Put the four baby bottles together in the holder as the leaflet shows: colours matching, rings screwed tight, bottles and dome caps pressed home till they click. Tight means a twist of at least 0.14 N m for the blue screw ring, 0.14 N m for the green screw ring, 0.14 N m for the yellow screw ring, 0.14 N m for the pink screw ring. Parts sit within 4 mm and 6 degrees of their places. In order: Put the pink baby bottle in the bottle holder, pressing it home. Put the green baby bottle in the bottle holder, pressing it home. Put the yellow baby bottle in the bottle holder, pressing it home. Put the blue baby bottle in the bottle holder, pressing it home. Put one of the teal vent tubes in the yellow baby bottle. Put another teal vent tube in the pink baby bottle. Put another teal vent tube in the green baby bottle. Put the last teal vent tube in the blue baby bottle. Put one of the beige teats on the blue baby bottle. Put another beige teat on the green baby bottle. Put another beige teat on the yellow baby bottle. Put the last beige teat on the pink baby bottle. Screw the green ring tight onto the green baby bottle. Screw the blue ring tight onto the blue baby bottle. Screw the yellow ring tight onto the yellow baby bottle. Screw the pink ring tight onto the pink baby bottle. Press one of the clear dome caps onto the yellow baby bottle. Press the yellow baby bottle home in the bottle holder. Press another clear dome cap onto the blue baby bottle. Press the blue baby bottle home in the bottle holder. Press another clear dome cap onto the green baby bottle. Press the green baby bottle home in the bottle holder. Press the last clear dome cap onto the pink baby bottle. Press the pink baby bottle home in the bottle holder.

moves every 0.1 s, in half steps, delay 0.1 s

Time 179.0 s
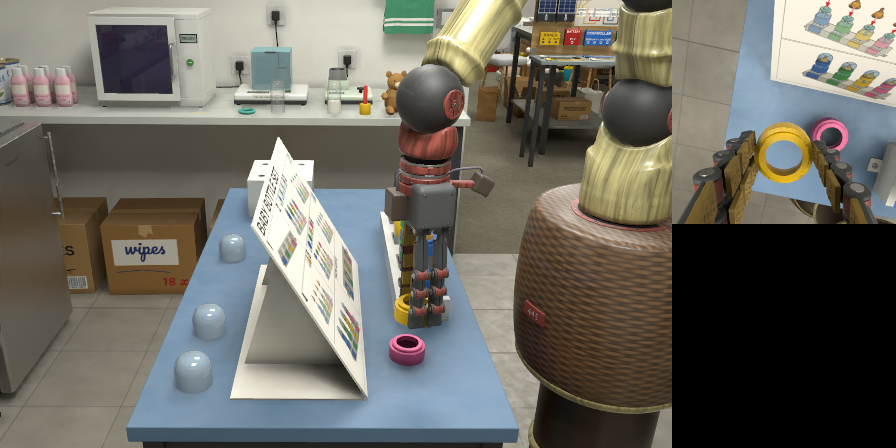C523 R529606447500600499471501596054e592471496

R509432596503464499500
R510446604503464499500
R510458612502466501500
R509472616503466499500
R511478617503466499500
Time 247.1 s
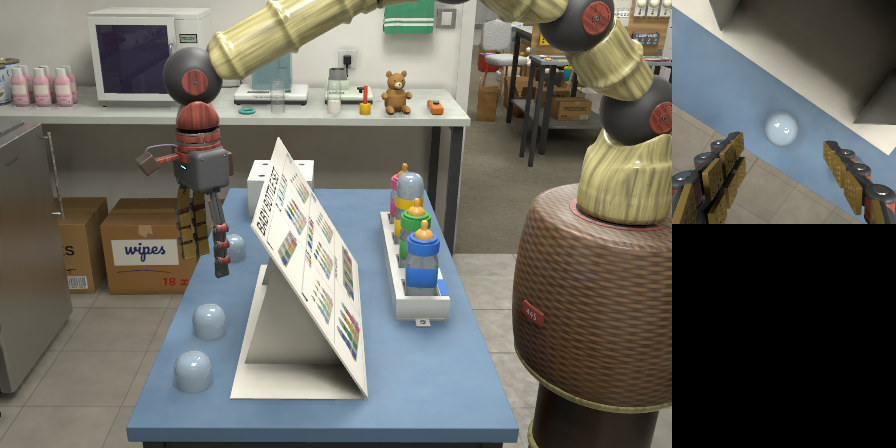C523 R451611480501600500560499420078e546502507

R503524502499502502500
hold
hold
hold
hold
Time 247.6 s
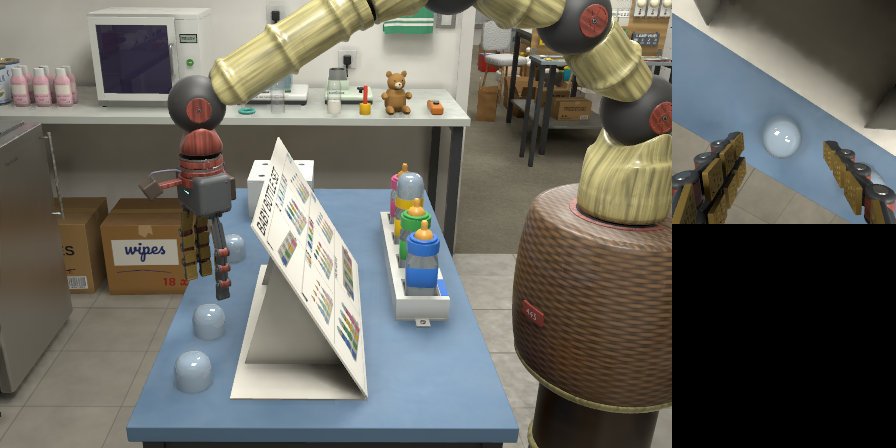C523 R451618481500600500558500418078e544505506

hold
hold
R501496503
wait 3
R497512501
R494528498
R496552499
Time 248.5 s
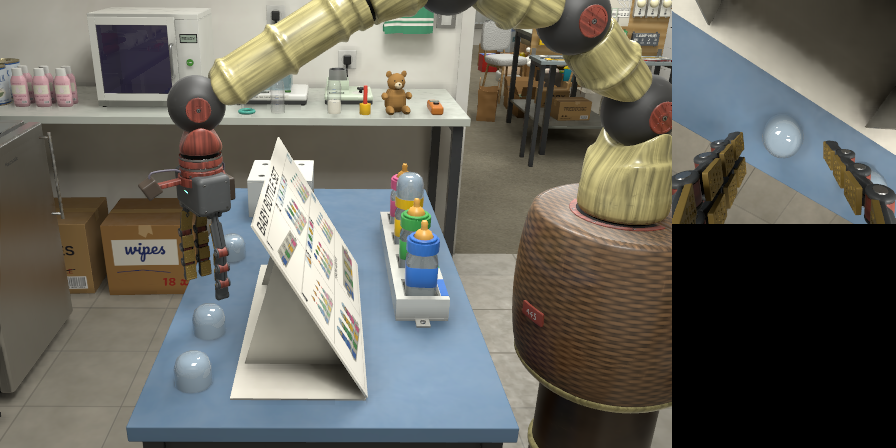C523 R451619481500600500558500418078e544506506

R498562499
R502560501
R502548501499500502462
R503534502
R503524502
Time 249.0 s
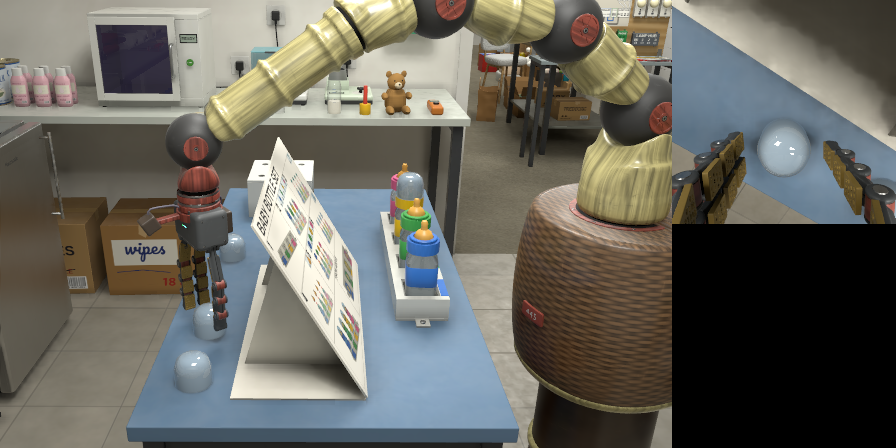C523 R450633480501600500558499418078e540514505

R503510502502500501500
hold
hold
R502496501
hold
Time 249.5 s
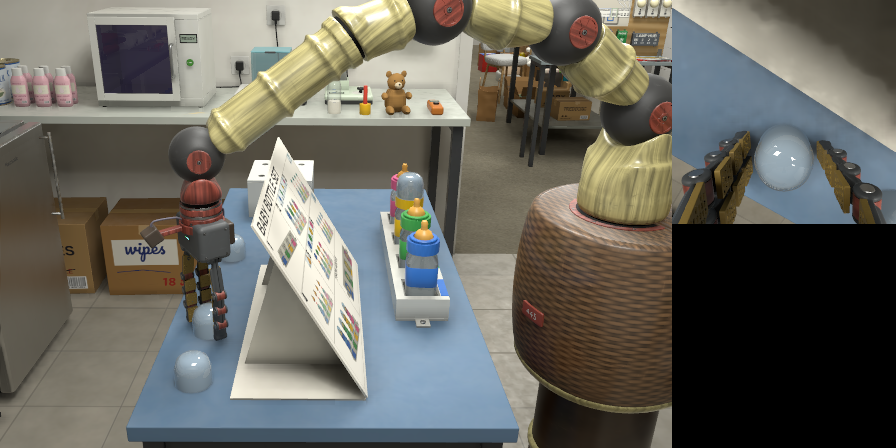C523 R450637481500600500558500418061e539516505

hold
hold
hold
hold
hold
